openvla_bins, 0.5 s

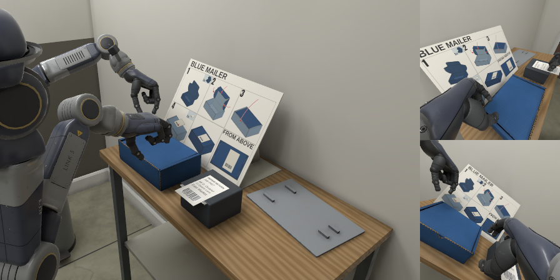R -149 18 924, 20 71 68, 72 -58 39, 64, tips 15 11 124, 23 90 125, 6 88 125, -10 40 66, -22 39 60. L -199 -94 1141, 6 100 -3, -99 5 -16, 15, tips 15 -25 124, 15 -68 125, 6 -44 75, -10 -40 66, -21 -39 59. Base. Camera 1402, 4 -89 -46

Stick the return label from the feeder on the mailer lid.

154 168 82 138 147 111 64 128 137 128 128 112 128 128 114 128 128 128 128 128 128 128 128 128 128 128 128 128 41 128 128 128 128 128 128 128 128 128 128 128 128 128 128 128 128 128 128
